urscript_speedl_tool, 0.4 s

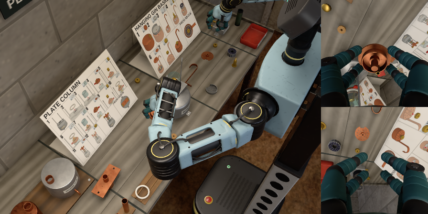R 259 1117 1264, -22 94 25, -96 -26 14, 22, tips 19 -19 131, 19 19 131, -19 19 131, -19 -19 131. L -16 1145 776, -22 96 18, -97 -23 2, 41, tips 19 29 130, 19 -28 131, -19 -28 131, -19 29 131. Base. Camera 1358, 0 82 58, 100 0 0

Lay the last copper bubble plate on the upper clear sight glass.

speedl(in_tool([0.000, 0.000, 0.000, 0.00, 0.00, 0.00]), a=5) # right
rq_move(205) # right
set_thumb([0.000, 0.000, 0.000]) # right
set_index([0.000, 0.000, 0.000]) # right
set_middle([0.000, 0.000, 0.000]) # right
set_ring([0.000, 0.000, 0.000]) # right
speedl(in_tool([-0.228, -0.009, -0.129, 0.25, 0.00, 1.05]), a=5) # left
rq_move(195) # left
set_thumb([0.000, 0.000, 0.000]) # left
set_index([0.000, 0.000, 0.000]) # left
set_middle([0.000, 0.000, 0.000]) # left
set_ring([0.000, 0.000, 0.000]) # left
set_base([0.000, 0.000, 0.000])
